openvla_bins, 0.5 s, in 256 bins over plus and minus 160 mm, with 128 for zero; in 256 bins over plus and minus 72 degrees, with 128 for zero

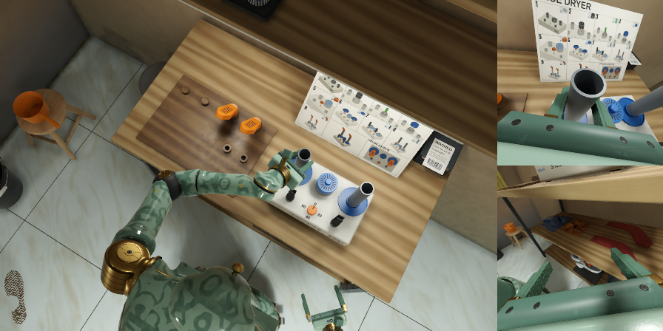R 253 455 1496, -20 -75 63, 97 -24 3, 110. L 176 -22 1340, 63 -39 67, 68 70 -23, 40. Base. Camera 2266, 0 -30 -95

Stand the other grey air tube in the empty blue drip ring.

128 128 128 128 128 128 255 128 128 128 127 128 128 133 128 128 128
